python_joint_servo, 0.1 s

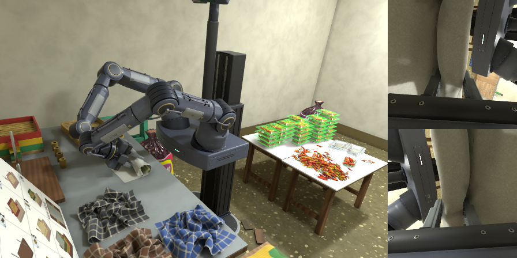R joints -5 71 18 67 -9 101 -53, 399 -33 813, -83 4 -56, 56 -2 -83, 35. L joints -1 67 14 70 -15 104 -63, 407 98 812, -83 4 -56, -56 3 83, 35. Torso joints 446. Base. Camera 837 997 1390, -57 -72 -39, -80 59 7
right.servo_j([-0.093, 1.235, 0.312, 1.171, -0.159, 1.761, -0.930])
right.gripper.move(0.035)
left.servo_j([-0.015, 1.174, 0.250, 1.213, -0.258, 1.809, -1.106])
left.gripper.move(0.035)
torso.move(0.446)
base.move(0.000, 0.000, 0.000)

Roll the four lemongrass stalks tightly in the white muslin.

right.servo_j([-0.108, 1.152, 0.309, 1.279, -0.202, 1.624, -0.920])
right.gripper.move(0.030)
left.servo_j([-0.023, 1.088, 0.256, 1.322, -0.294, 1.666, -1.093])
left.gripper.move(0.031)
